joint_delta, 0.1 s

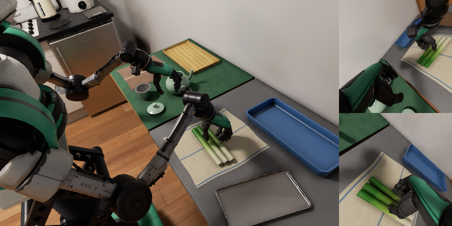R joints 31 14 -28 88 14 -85 28, 533 -127 36, -23 0 -97, 97 -2 -23, 34, tips 15 22 124, 21 72 125, 4 71 125, -12 72 121, -28 74 109. L joints 24 24 -27 118 22 -85 18, 480 98 144, 3 -1 -100, -94 33 -3, 45, tips 15 -17 125, 21 -77 125, 4 -77 125, -12 -77 122, -28 -79 109. Torso joints 305. Base. Camera 234 -616 692, 23 71 -66, 88 -44 -17

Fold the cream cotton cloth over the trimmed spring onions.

R464527509575495503507501t500500500i500500500m500501500r500500500l500500500 L500500499501499499501501t500500500i500501500m500500500r500499500 B500500500
